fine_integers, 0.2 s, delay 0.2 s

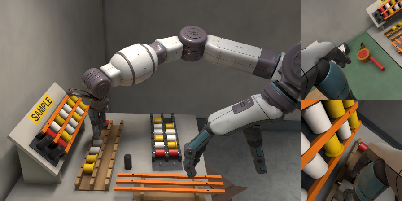R 915 -154 70, -1 25 -97, 3 -97 -25, 21, tips 22 29 153, 23 86 155, 9 55 93. L 520 398 335, 0 0 -100, -100 0 0, 119, tips 22 14 152, 30 -130 154, 6 -130 154. Base. Camera 654 929 726, 4 -91 -42, -100 -4 0
91470,-15364,6997,-28839,-393,79,2050,2167,2939,15330,2257,8607,15511,899,5451,9289,51999,39812,33465,22204,-22205,-6,11900,2153,1361,15192,2990,-12963,15358,580,-13014,15447,0,0,0

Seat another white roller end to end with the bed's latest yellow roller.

91497,-14592,3761,-28934,-409,-35,1216,2167,3439,15330,2358,7853,15514,897,5458,9307,52018,39796,33463,22202,-22206,-9,11900,2153,1361,15192,2991,-12959,15360,582,-13011,15448,9,-17,1
